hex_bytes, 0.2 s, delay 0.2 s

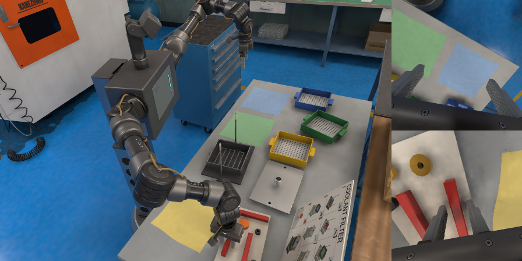R 27 1010 533, 0 100 0, -90 0 43, 35. L 206 732 1448, 0 100 0, 26 0 96, 110. Base. Camera 1041, -6 64 77, 100 9 0

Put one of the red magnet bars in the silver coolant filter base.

800800800800800800FFE800800800800800800000800800800
